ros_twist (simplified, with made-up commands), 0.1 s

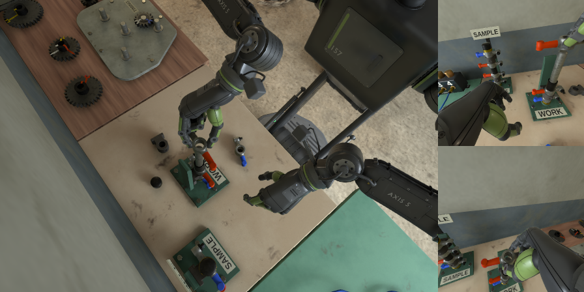R 559 -46 262, 30 40 -87, 79 -62 0, 14, tips 15 27 124, 15 66 125, 6 45 63, -10 42 56, -22 42 51. L 492 90 137, 11 -47 -87, -98 -21 -1, 30, tips 15 -15 124, 15 -78 125, 6 -43 74, -10 -40 66, -21 -39 60. Camera 688 134 796, -27 -26 -93, -78 62 6

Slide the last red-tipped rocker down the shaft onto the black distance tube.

right_twist: {linear: {x: 0.008, y: -0.006, z: -0.018}, angular: {x: 0.05, y: 0.03, z: 0.22}}
right_gripper: {position: 0.000}
right_thumb: {thumb_x: 0.000, thumb_y: 0.000, thumb_z: 0.000}
right_index: {index_x: 0.000, index_y: 0.000, index_z: 0.000}
right_middle: {middle_x: 0.000, middle_y: 0.000, middle_z: 0.000}
right_ring: {ring_x: 0.000, ring_y: 0.000, ring_z: 0.000}
right_little: {little_x: 0.000, little_y: 0.000, little_z: 0.000}
left_twist: {linear: {x: 0.000, y: 0.000, z: 0.000}, angular: {x: 0.00, y: 0.00, z: 0.00}}
left_gripper: {position: 0.030}
left_thumb: {thumb_x: 0.000, thumb_y: 0.000, thumb_z: 0.000}
left_index: {index_x: 0.000, index_y: 0.000, index_z: 0.000}
left_middle: {middle_x: 0.000, middle_y: 0.000, middle_z: 0.000}
left_ring: {ring_x: 0.000, ring_y: 0.000, ring_z: 0.000}
left_little: {little_x: 0.000, little_y: 0.000, little_z: 0.000}
